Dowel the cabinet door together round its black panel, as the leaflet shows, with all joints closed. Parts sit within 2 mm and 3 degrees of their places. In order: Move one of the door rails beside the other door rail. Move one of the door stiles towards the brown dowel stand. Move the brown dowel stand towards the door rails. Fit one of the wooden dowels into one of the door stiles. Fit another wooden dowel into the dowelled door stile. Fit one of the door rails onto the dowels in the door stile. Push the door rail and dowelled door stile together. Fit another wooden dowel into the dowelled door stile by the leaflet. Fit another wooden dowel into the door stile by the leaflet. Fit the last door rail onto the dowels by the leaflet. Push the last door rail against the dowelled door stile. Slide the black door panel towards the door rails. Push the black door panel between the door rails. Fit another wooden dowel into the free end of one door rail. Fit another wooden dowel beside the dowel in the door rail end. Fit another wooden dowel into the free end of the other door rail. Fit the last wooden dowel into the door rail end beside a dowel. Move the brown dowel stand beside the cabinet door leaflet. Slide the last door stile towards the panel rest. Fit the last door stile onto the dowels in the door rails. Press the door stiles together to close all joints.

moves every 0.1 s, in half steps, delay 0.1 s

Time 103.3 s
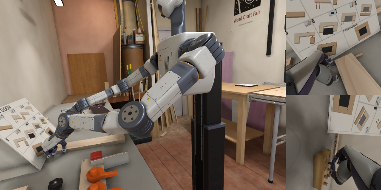C510 R347581509448557563423500436000t518535606i520554608m507543570r490540562l479540556e461529529 L389592410493594534598500520018t515477624i515430625m507457574r490460566l478461560e491540363

R504460492493500497500i500496498m500500497r500500497l500500498e497476521
R513472477483502492500m500500497r500500497l500501498
R524488464475506488500
R527500455468508485500m500501497r500501498l500501498
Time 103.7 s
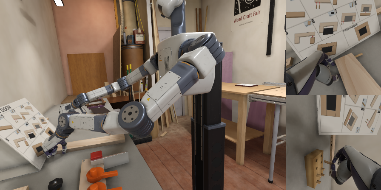C510 R349576505451566558422497438000t518535606i519554608m507544567r490540559l478540554e461525532 L389592410493594534598500520018t515477624i515430625m507457574r490460566l478461560e491540363

R531508453466508485500
R530510451464508486500
R531506453464506486500r499502499
R531504453464506486500
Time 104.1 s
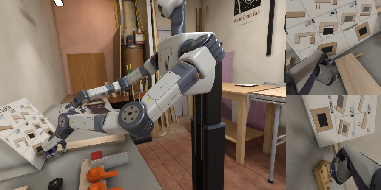C510 R356578494461582541418490443000t518535606i519554608m507544564r490541558l478541553e462526533 L389592410493594534598500520018t515477624i515430625m507457574r490460566l478461560e491540363

R531502453463508484500
R529500454463508484500
R529500454463506484500
R531500453466506485500
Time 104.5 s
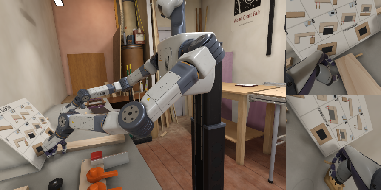C510 R363579484473594520414485451000t518535606i519554608m507544564r490543557l478541552e463528534 L389592410493594534598500520018t515477624i515430625m507457574r490460566l478461560e491540363

R531500453466506485500e506504506
R531498453464508486500e506504506
R530500455463508484500
R529502454463506484500
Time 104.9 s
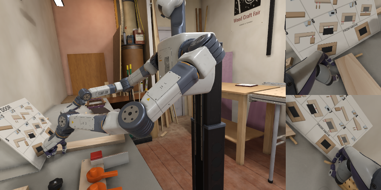C510 R369579473483598496410483459000t518535606i519554608m507544564r490543557l478541552e465529535 L389592410493594534598500520018t515477624i515430625m507457574r490460566l478461560e491540363

R529506454464506486500
R532512454466508485500
R532518454466508485500
R531528453463506484500
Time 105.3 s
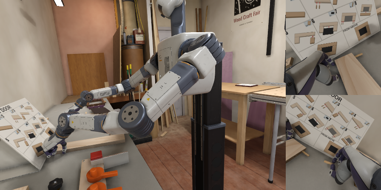C510 R376581463493596472407484468000t518535606i519554608m507544564r490543557l478541552e467533534 L389592410493594534598500520018t515477624i515430625m507457574r490460566l478461560e491540363

R531534453464506486500
R531542453464506486500
R529542457467506486500
R525544462472506487500
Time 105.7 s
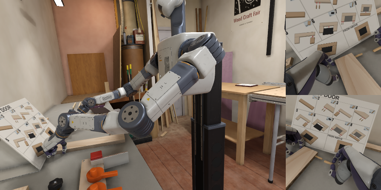C510 R382588452500586449404486476000t518535606i519554608m507544564r490543557l478541552e471540532 L389592410493594534598500520018t515477624i515430625m507457574r490460566l478461560e491540363

R519538468480504492500
R510532476
R504522488
R501510494
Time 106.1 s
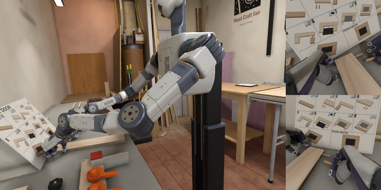C510 R385595447502581442403488479000t518535606i519554608m507544564r490543557l478541552e473544528 L389592410493594534598500520018t515477624i515430625m507457574r490460566l478461560e491540363

hold
hold
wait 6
R500500493500498500500
R502498484497494499500 L501500502
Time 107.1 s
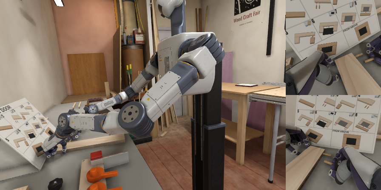C510 R385595446502581442403488479000t518535606i519554608m507544564r490543557l478541552e473544528 L389592410493594534598500520018t515477624i515430625m507457574r490460566l478461560e491540363

R502498482497492499500
R502498484497494499500 L499500503
R501500487
R502500492
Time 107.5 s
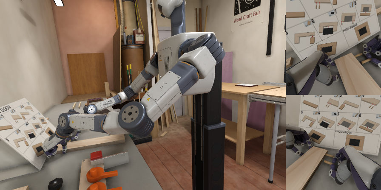C510 R386595443505580441404488475000t518535606i519554608m507544564r490543557l478541552e471544526 L389592411493594534598500520018t515477624i515430625m507457574r490460566l478461560e491540363

R502500492
R502500492
R503500491 L499500503
R502500492 L501500504
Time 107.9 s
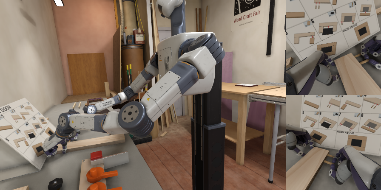C510 R386595441505580441404488475000t518535606i519554608m507544564r490543557l478541552e471545525 L389592411493594534598500520018t515477624i515430625m507457574r490460566l478461560e491540364

R503500491 L499500506
R502500489 L499500506
hold
Rt500503499
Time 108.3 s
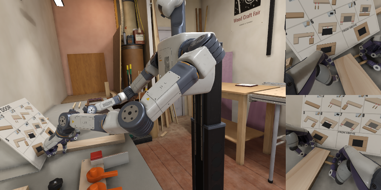C510 R386595440505580441404488475000t517535606i519554608m507544564r490543557l478541552e471545524 L389592412493594533598500521018t514477624i515430625m507457574r490460566l478461560e491540364

R502500499t500501500i500499500 L500500500
R499500503t500499500i500501500 L502500496i500499500
Rt501496501i500503500 L503500493
R499500506t500494501i499506500 L502502492
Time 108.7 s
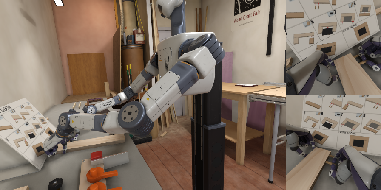C510 R386595440505580440404488475000t517535606i519554608m507544564r490543557l478541552e471545524 L389592411493594534598500520019t515477624i515430625m507457574r490460566l478461560e492540363

R499500506t500494501i499508500m500499504r500500503l501499502
Rt500500499m500500506r500500504l501498503
Rt500502499i499504500m500500506r500498505l500499505
Rm500500505r500499503
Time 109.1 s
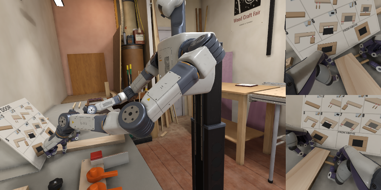C510 R386595440505580441404488475008t517531607i518562608m507544569r490542560l479539555e471545525 L389592410493594534598500520019t515477624i515429625m507457574r490460566l478461560e492540363

Rm499499504r500500502l500500503
Ri500499500m499500502r500500502
R500498500m500500502r500500502 L500500500
R498488504l501500501 Lt499499500
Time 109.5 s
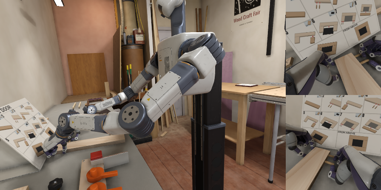C510 R386594441505580441404488475006t517532606i518563608m506543574r490541564l478539559e471545525 L389592410493594534598500520019t516477624i515429625m507457574r490460566l478461560e492540363

R497476507500498500500m500500501r500499501e493484514
R498474508r500499501 Lt499500500
R499480506
Rr500500501
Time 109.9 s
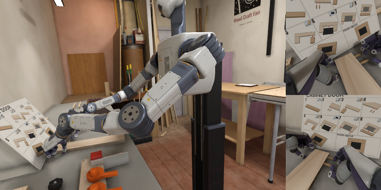C510 R386590442506580441404488474006t517532606i518562608m506543574r490540565l479539559e470542527 L389592410493594534598500520018t515476624i515429625m507457574r490460566l478461560e492540363

R500496500r500500501
R500500500
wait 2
Rt500499502i499501502
Rt501493509i498510511
Rt501478517i497526517
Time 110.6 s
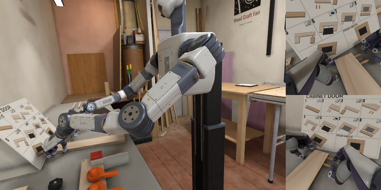C510 R386590442506580441404488474007t517531607i517563610m506543574r490540566l479539559e470542528 L389592410493594534598500520019t515477624i515429625m507457574r490460566l478461560e492540363

Rt501464516i497535513
Rt499467508i500529504
Rt497477500i501514499
Ri501506498
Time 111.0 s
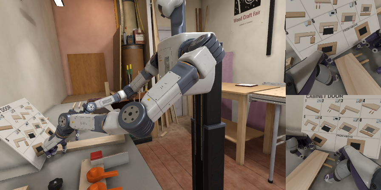C510 R386590442506580441404488474063t518495625i515602625m506543574r490540566l479539559e470542528 L389592410493594534598500520019t515477624i515429625m507457574r490460566l478461560e492540363

hold
hold
R498476504
R497452507501500497500t499502501i500501500
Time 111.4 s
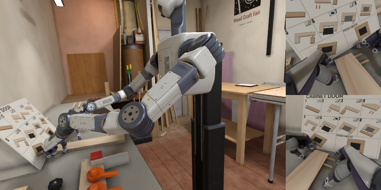C510 R386590442506580441404488474070t516488623i515602625m506543574r490540566l479539559e470542528 L389592410493594534598500520019t515477624i515429625m507457574r490460566l478461560e492540363

R497434509499498488500
R499432510499494477500
R498426508498490468500
R502428506497490463500
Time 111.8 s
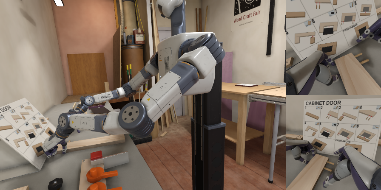C510 R386575444519578440404501471068t515490624i515603625m506543574r490540566l479539559e466535530 L389592410493594534598500520019t515477624i515429625m507457574r490460566l478461560e492540363

R501428504496490462500
R501430504496488462500
R502428506496488462500
R503428505496488462500
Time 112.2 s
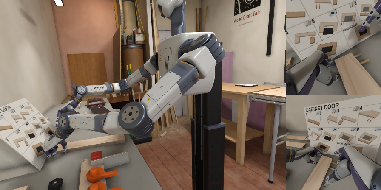C510 R387561445540569440409522465068t515490624i515603625m506543574r490540566l479539559e459528526 L389592410493594534598500520019t515477624i515429625m507457574r490460566l478461560e492540363

R503430508496490462500
R502434511498490461500 Lt501500500
R505442518501492463500
R508448523508494466500
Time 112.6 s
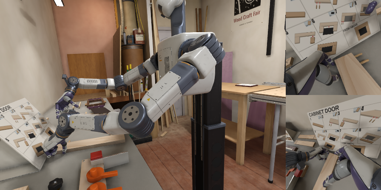C510 R389547447561554442421545458068t515490624i515603625m506543574r490540566l479539559e452520519 L389592410493594534598500521019t515477624i515429625m507457574r490460566l478461560e492540363

R511456531518500469500
R512462535524504472500
R514468542527506472500
R514474546529506471500
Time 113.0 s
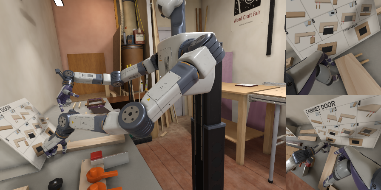C510 R392537455573545448434568468068t515490624i515603625m506543574r490540566l479539559e449512518 L389592410493594534598500520019t516477624i515429625m507457574r490460566l478461560e492540363

R514480546530504473500 Lt499500500
R514484549528506474500e491464501
R515492548529510483500
R516498552533514492500
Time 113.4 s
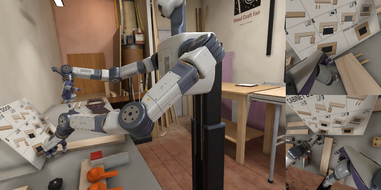C510 R395533465577542452446583486068t515490624i515603625m506543574r490540566l479539559e448506520 L389592410493594534598500520019t515477624i515429625m507457574r490460566l478461560e492540363

R516502552535516498500
R516506552535518498500
R515512550536518500500
R515514550534518501500
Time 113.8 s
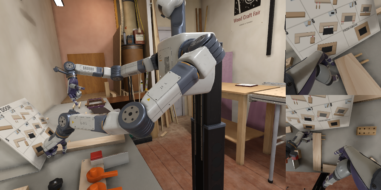C510 R398535474573551454448584511068t515490624i515603625m506543574r490540566l479539559e451504528 L389592410493594534598500520019t515477624i515429625m507457574r490460566l478461560e492540363

R515514550534518501500e516480538
R515516550533518499500e513472534
R515518550534518501500e511468531
R514520549534518501500e510474525
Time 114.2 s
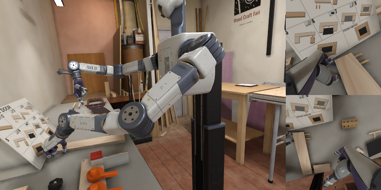C510 R401539486566563460451577541068t515490624i515603625m506543574r490540566l479539559e454499535 L389592410493594534598500521019t515477624i515429625m507457574r490460566l478461560e492540363

R514522549536518500500e508478519
R512524547533520499500e510482518
R512526547528524503500e513488523
R513528552525530505500
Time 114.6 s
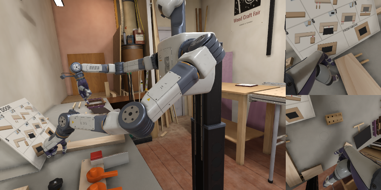C510 R404544496560572466459564564068t515490624i515603625m506543574r490540566l479539559e456496540 L389592410493594534598500520019t515477624i515429625m507457574r490460566l478461560e492540363

R515530550522532504500
R515534550522532504500
R514536549523532506500
R512536547522532507500
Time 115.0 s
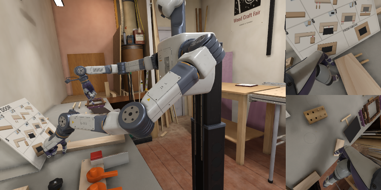C510 R406550505551579466472553580068t515490624i515603625m506543574r490540566l479539559e461497545 L389592410493594534598500520019t515477624i515429625m507457574r490460566l478461560e492540363

R514538546521532505500
R513538544522532504500
R511538545523532506500
R511538545523532506500
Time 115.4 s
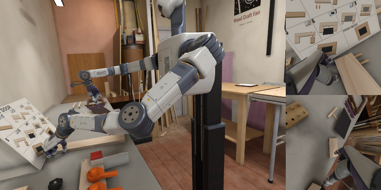C510 R408558515540586468490539592068t515490624i515603625m506543574r490540566l479539559e464499549 L389592410493594534598500520019t515477624i515429625m507457574r490460566l478461560e492540363

R514538546523532506500
R514538546522532504500
R513538544521532505500
R511538545522532507500
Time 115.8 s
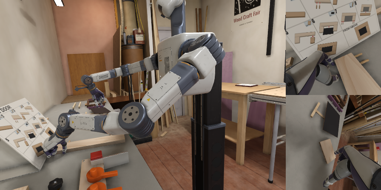C510 R411566524530592474510524597068t515490624i515603625m506543574r490540566l479539559e466501551 L389592410493594534598500520019t515477624i515429625m507457574r490460566l478461560e492540363

R511538545522532507500
R513538544523532506500e504504502
R513538544522534504500 Lt501500500
R512536543521532505500
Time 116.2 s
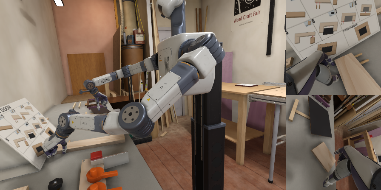C510 R413574534520596483532509594068t515490624i515603625m506543574r490540566l479539559e467503551 L389592410493594534598500521019t515477624i515429625m507457574r490460566l478461560e492540363

R509532535518526505500
R506524527515518504500
R503512515508510502500 Lt499500500
hold
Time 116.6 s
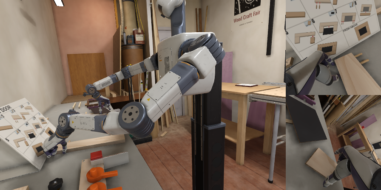C510 R415580541515598492547500588068t515490624i515603625m506543574r490540566l479539559e467505551 L389592410493594534598500520019t515477624i515429625m507457574r490460566l478461560e492540363

hold
hold
hold
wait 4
R502518499
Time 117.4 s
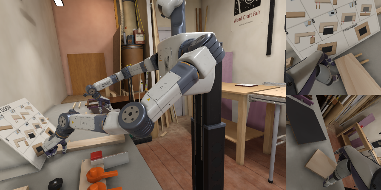C510 R415580541515598492547500588068t515490624i515603625m506543574r490540566l479539559e467505551 L389592410493594534598500520019t515477624i515429625m507457574r490460566l478461560e492540363

R502536499
R503546501
R503546501
R503536501
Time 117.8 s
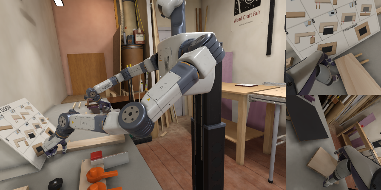C510 R415588541516598492547500588068t515490624i515603625m506543574r490540566l479539559e466508549 L389592410493594534598500520019t515477624i515429625m507457574r490460566l478461560e492540363

R502526499500498500500
R500512500
Lt501500500
R500500500
